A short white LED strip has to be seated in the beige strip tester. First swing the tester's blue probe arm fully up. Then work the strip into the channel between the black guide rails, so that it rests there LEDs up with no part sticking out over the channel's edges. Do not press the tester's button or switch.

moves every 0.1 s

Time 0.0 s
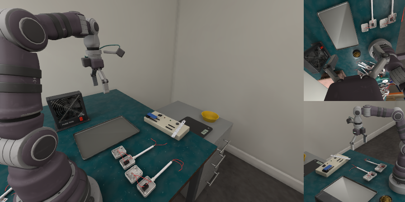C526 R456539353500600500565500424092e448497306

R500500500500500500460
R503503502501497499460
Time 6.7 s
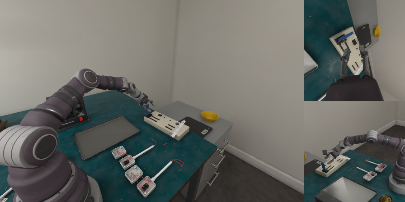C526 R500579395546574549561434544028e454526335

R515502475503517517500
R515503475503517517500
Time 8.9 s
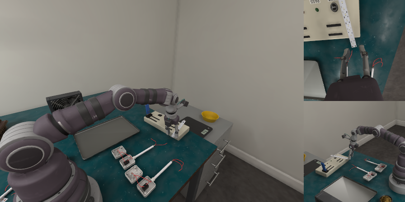C526 R523592358512598519583500445028e482532320

hold
R500505501
R501510502
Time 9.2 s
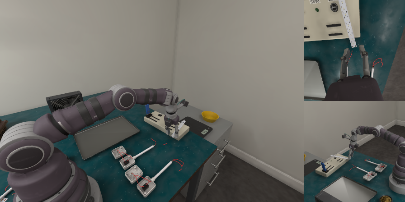C526 R523592358512597519583500445028e482532320

R501513502
R501511502500501500500
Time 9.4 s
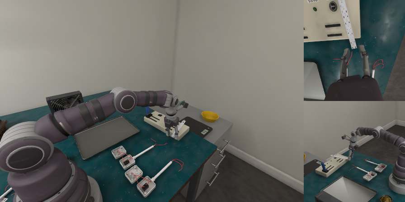C526 R523594358512598519584500445028e483534320

R500507501
hold
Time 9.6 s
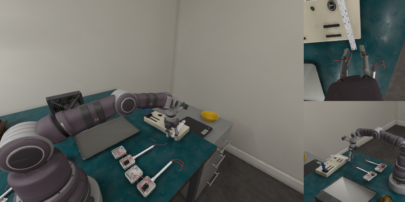C526 R523596358512598519583500444028e483536321

hold
hold
R501500500500500500484
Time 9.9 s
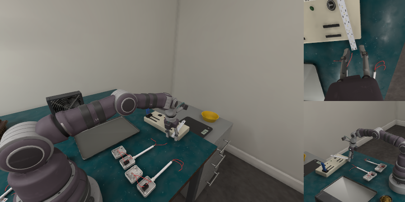C526 R523596358512597519583500444028e483536321

hold
hold
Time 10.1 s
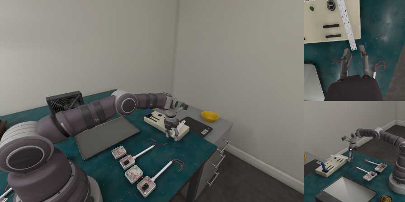C526 R524596358512597519583500444025e483536321

hold
hold
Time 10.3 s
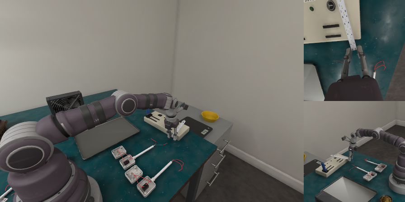C526 R524596358512597519583500444015e483536321

hold
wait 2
R500502500
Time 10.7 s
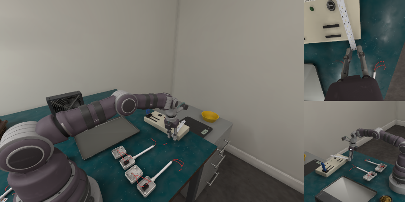C526 R524596358512597519583500444014e483536321

R500503500
R500504500
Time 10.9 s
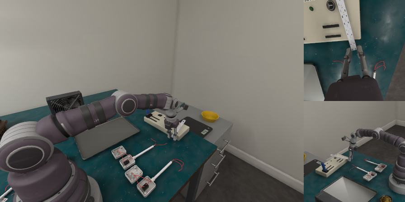C526 R524596358512597519583500444015e483536321

R500503500
hold
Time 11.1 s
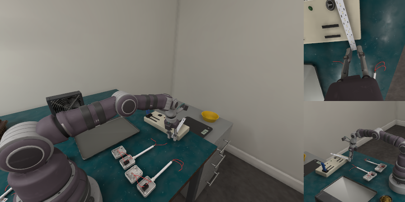C526 R524597358512597519583500444015e483537321

hold
R500495500
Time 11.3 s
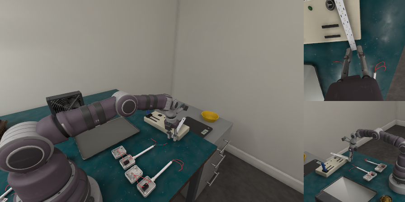C526 R524597358512597519583500444014e483537321

R499489500
R499485500
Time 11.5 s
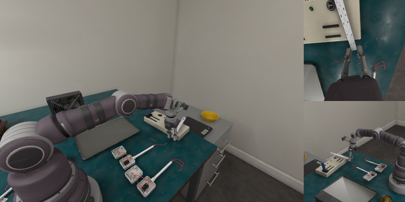C526 R524596358512597519583500444014e483536321

R499486500
R500490500
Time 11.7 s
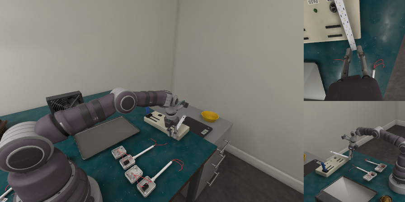C526 R523593358512597519583500444014e483534320

hold
hold
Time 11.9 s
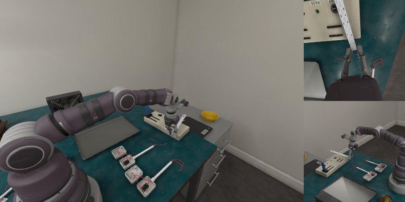C526 R523592358512597519583500444014e482533320

hold
hold
R502499500500493497500
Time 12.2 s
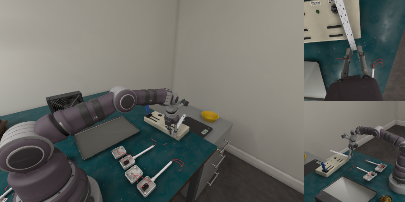C526 R524592358512597519583500444014e482533320

R505497501500485495500
R507497502500480493500
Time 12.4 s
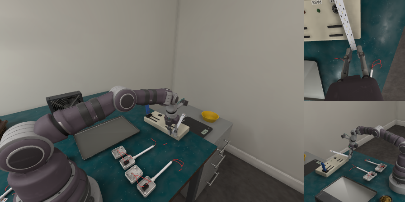C526 R524591359513597519587498450014e482533320

R509498502501478492500
R509499502501477491500
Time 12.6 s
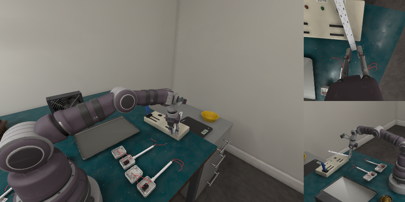C526 R525591359515597521592494462014e483534320

R510499502500477491500
R510499502500477491500
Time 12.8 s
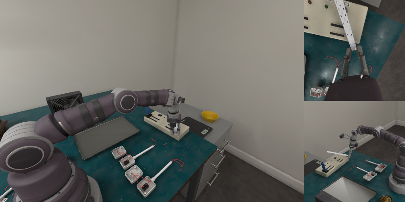C526 R527591359517595524596489475014e483534320

R509499502499478491500
R509500502499478490500
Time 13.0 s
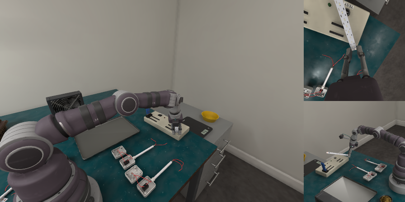C526 R529591360519595526598484488014e484536319

R510500502499478490500
R510500502499478490500
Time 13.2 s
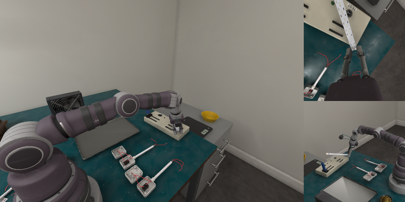C526 R530591360521594528598478501014e484537319

R510499502499478490500
R510499502499478489500
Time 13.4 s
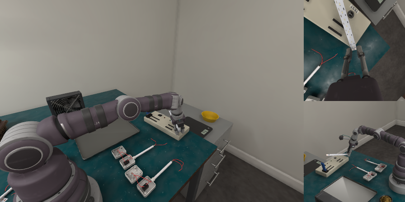C526 R532590360522593530595472514014e485539318

R510500502499478489500
R510500502498478488500
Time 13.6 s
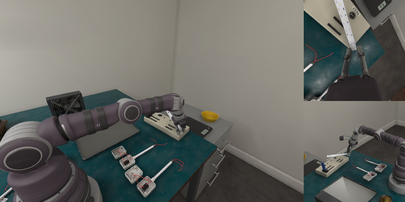C526 R534590361524591533590466526014e486540317

R509501502498479488500
R508503503498479488500
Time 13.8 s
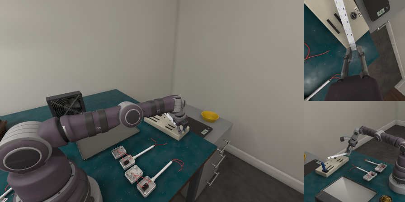C526 R535590361526590535584461538014e486542316

R508505503497479488500
R507506502497480488500
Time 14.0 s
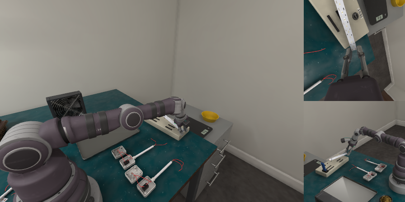C526 R537591361528588537575456549014e487544316

R505507502497481489500e501504499
R502506501498487492500
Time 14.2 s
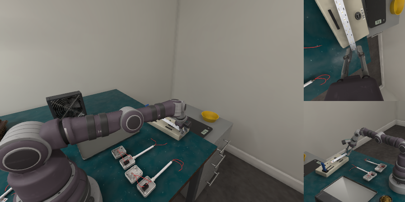C526 R538592362530587539566452558014e487545315

R501504501
R501502500
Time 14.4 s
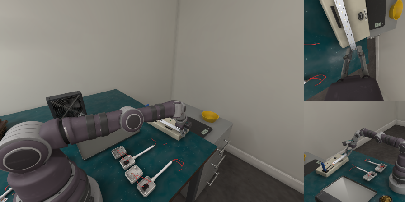C526 R538593362531586540561450562014e487545316

hold
hold
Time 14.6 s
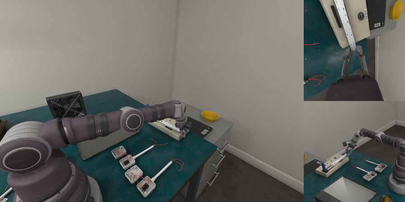C526 R538594362531586540560450562014e487545316

hold
R500502502
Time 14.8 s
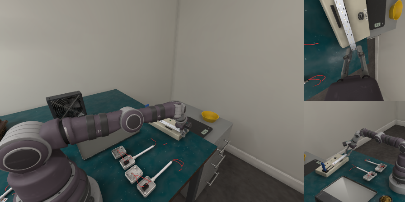C526 R538594362531586540560450562014e487545316

R499504503
R499505503499500500500
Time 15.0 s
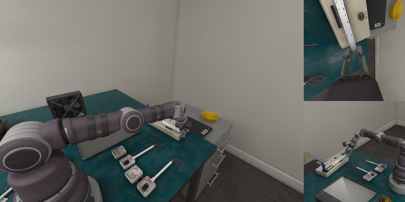C526 R538594362531586540560450562014e487546316

R499504502
R498503500e499494503
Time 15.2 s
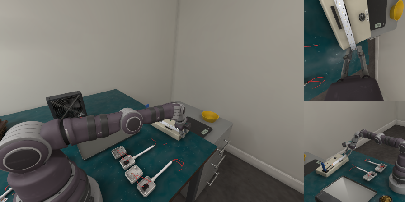C526 R538595363531587539560450562014e486547316

Re499490502
hold
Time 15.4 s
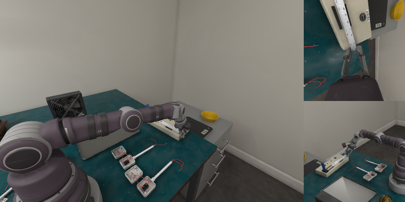C526 R537595363531587539560450562014e486545317

hold
hold
